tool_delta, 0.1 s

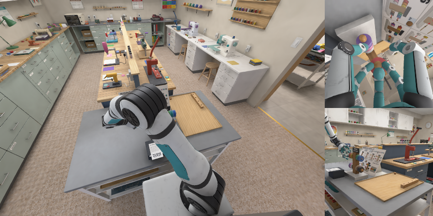R -135 648 523, 61 60 52, 48 -80 35, 44, tips 0 -53 147, 50 -17 147, 9 13 149, 13 -17 94, -21 -6 147. Base. Camera 843, 0 71 70, 100 0 0

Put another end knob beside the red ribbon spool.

R497506507500500500498t500500500i500500500m497497498r500500500l503501499
